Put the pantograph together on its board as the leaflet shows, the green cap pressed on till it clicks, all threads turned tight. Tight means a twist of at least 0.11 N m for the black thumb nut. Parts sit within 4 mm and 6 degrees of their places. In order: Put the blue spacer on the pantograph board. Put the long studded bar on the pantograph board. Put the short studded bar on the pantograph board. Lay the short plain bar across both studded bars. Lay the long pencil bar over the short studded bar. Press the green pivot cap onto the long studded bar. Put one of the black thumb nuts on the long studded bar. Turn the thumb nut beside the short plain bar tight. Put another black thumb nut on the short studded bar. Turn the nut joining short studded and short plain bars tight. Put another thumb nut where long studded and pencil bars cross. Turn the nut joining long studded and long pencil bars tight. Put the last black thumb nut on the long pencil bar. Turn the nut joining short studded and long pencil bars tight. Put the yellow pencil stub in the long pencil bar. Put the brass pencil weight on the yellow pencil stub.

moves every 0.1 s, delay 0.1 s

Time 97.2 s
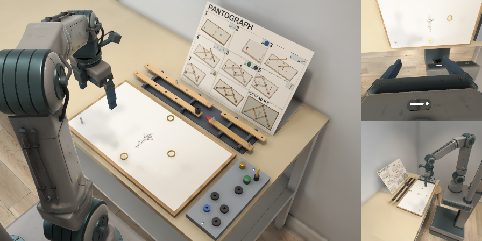C549 R443699443501600500575499434110e442607362

hold
R501500500
R506502500500499500500
R515506500500498500500
R525510499500496500500
R534514496500494500500
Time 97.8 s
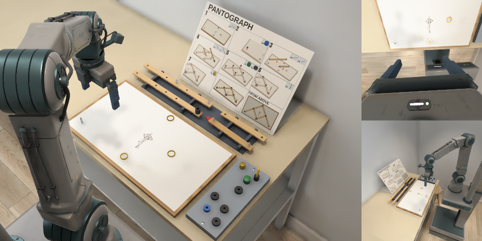C549 R446700443501600500576499435110e442607363

R541517493500493500500
R548520490500492500500
R554522485500491500500
R558524478500490500500
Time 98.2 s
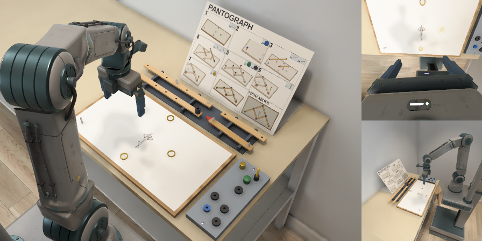C549 R463708441500600500583500444110e446608365

R558526471500489499500e518502502
R557526465501488499500e520502500
R556527459501488499500e521502499
R550526455500488500500e520503498
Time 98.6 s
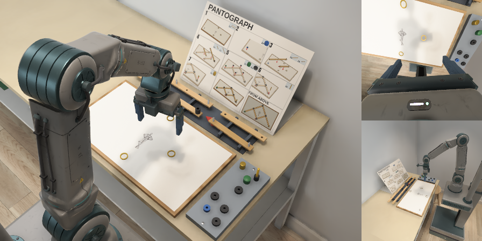C549 R488719429500600500591500458110e453609367

R542524453500489499500e519503496
R536522453500489499500e517503494
R529521454500490499500
R523519457499491499500
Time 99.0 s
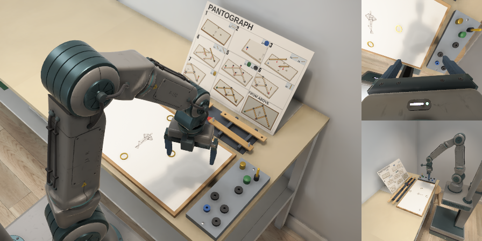C549 R507729409500600500597500474110e462610365

R517515462499492499500
R512512469500493500500
R508509476500495500500
R505506484
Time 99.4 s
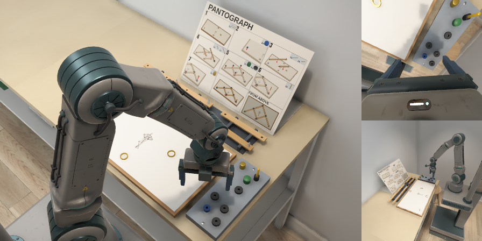C549 R516737393500600500599500487110e467611363

R502503492500499500500
hold
hold
hold
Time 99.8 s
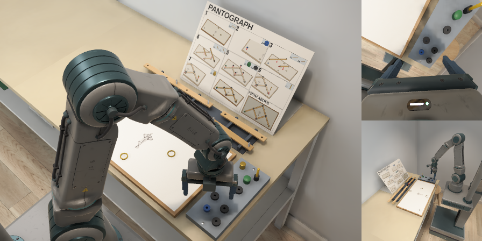C549 R517738388500600500599500489110e469611362

R500505500499500500475
R500512500499500500460
R499515500500500500460
R499514500500500499460
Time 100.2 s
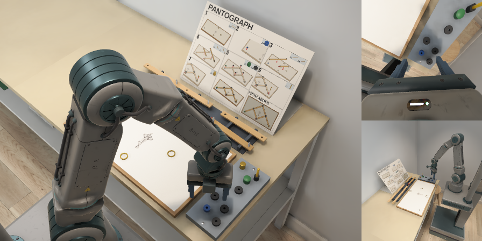C549 R517742388500600500599500489068e471612363

R499513499
R499513500500500500497
R500514500
R500514500
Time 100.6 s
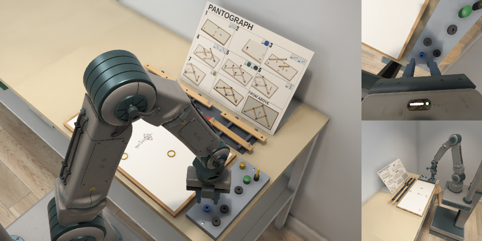C549 R517748388500600500599500489035e476614365

R500509500
hold
hold
R500507500
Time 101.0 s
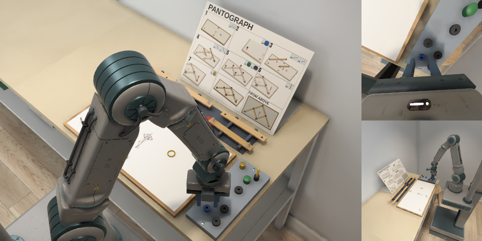C549 R517751388500600500599500490035e479616366

R500515500
R500516500
R500512500
R500508500
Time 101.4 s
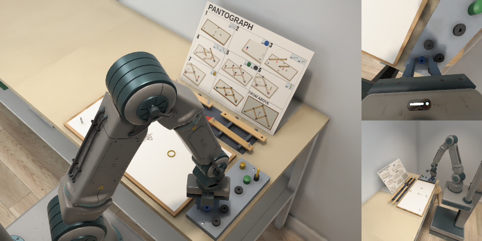C549 R517756388500600500599500490035e483618368

R500505500
R500502500
R500501500
R500500500500500500474
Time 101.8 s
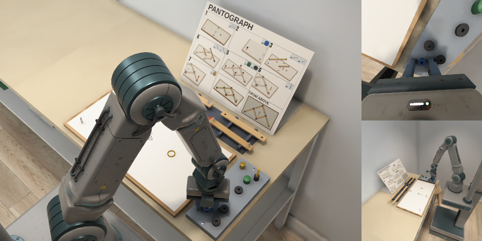C549 R517758388500600500599500490035e486619370

hold
hold
hold
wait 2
R500488500
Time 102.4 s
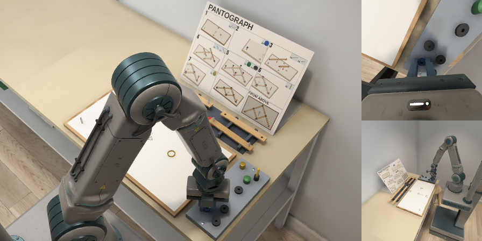C549 R517758388500600500599500490019e486619370

R499476501
R492473506500502500500
R483477515500505500500
R470485526500509500500
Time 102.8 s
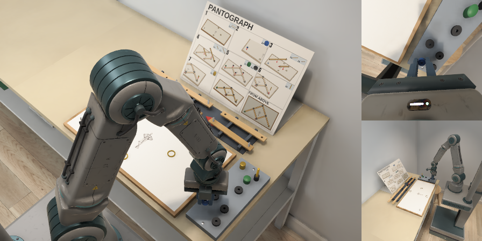C549 R514749390500600500599499487019e478615367

R459492534500513501500
R453497539500515501500
R451499541500515501500
R451500542500515500500
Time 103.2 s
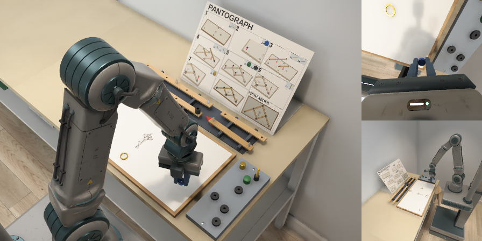C549 R496746405500600499595499468019e466612371

R451500542500515500500
R450500542500515501500
R450501542501515501500
R451501542501515501500
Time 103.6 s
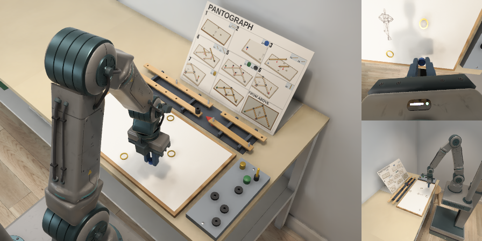C549 R474746423501600499585499448019e458612379

R451500542500515501500e488506523
R451500542500516500500e487508525
R451501542501516500500e483509526
R450501542501515501500
